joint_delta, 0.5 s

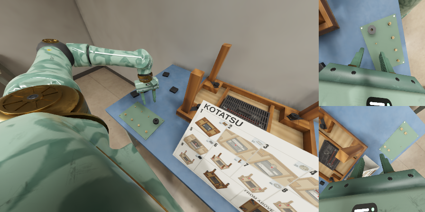R joints 121 62 -84 92 137 -129 106, 551 -391 356, 20 -5 -98, -49 -87 -6, 45. L joints 93 85 -92 115 126 -92 -60, 397 387 120, -10 -23 -97, -91 41 -1, 45. Torso joints 217. Base. Head 48 50. Camera 173 57 545, 43 48 -77, 74 -67 0

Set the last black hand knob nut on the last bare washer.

L488371429551423504337500 B500500500
